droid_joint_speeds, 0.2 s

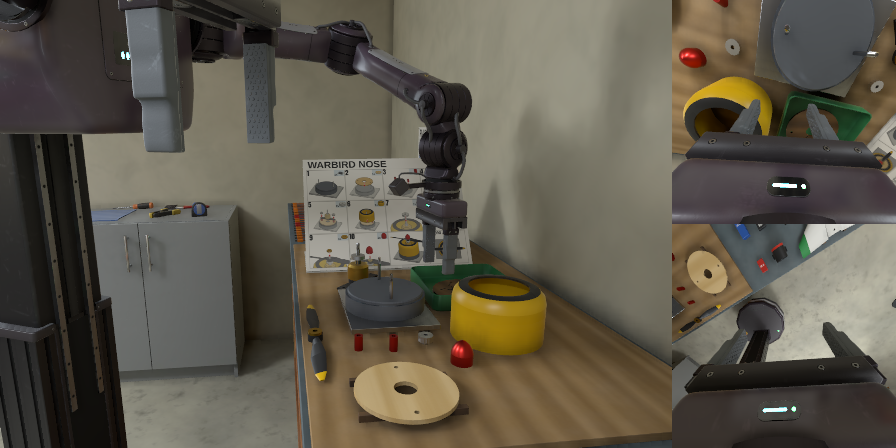R joints -22 134 25 119 -65 33 145, 421 -292 370, 0 0 -100, 0 -100 0, 110. L joints 88 43 -114 82 -65 2 -18, 522 273 120, 0 0 -100, -54 84 0, 67. Torso joints 902. Base. Camera 592 -578 374, -29 93 -21, 95 30 -1

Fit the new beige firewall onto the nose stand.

[-0.04, -0.01, -0.01, 0.01, 0.03, -0.04, 0.01, 0.00, -0.04, -0.44, -0.01, 0.14, 0.02, -0.11, 0.41, 0.39, 0.015, 0.000, 0.000, 0.00]
